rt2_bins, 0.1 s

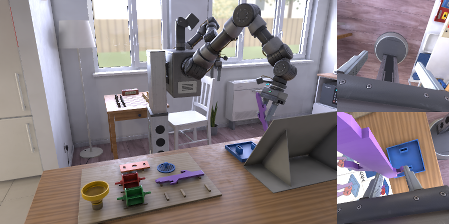R 249 -665 1039, -39 -2 -92, -3 100 -1, 48. L 313 45 1087, 0 0 -100, 0 -100 0, 110. Base. Camera -354 -1558 1384, 19 93 -30, 98 -21 -2

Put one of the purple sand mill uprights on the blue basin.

0 117 139 119 127 145 129 178 128 128 128 128 128 128 0 128 128 128
